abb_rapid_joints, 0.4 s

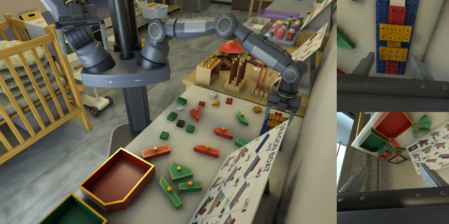R joints -13 13 27 100 -48 51 45, 494 -51 437, 63 12 -77, -19 98 0, 110. L joints 48 64 13 31 -28 72 -72, 500 650 79, 0 0 -100, 57 82 0, 76. Torso joints 543. Base. Camera 1154 158 692, -78 4 -63, 8 100 -3
T_ROB_R: MoveAbsJ [-13.0,12.8,26.6,99.8,-48.4,51.5,45.1], vmax, fine, tool0;
T_ROB_R: g_MoveTo 110.0;
T_ROB_L: MoveAbsJ [47.9,63.8,13.2,31.5,-27.9,72.4,-72.4], vmax, fine, tool0;
T_ROB_L: g_MoveTo 75.7;
Set_torso [543.2];
Set_base [0.0,0.0,0.0];

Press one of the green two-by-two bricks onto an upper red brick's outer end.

T_ROB_R: MoveAbsJ [-13.0,12.8,26.6,99.9,-48.4,51.4,45.2], vmax, fine, tool0;
T_ROB_L: MoveAbsJ [46.5,50.6,14.0,55.8,-29.8,64.1,-61.5], vmax, fine, tool0;
T_ROB_L: g_MoveTo 38.7;
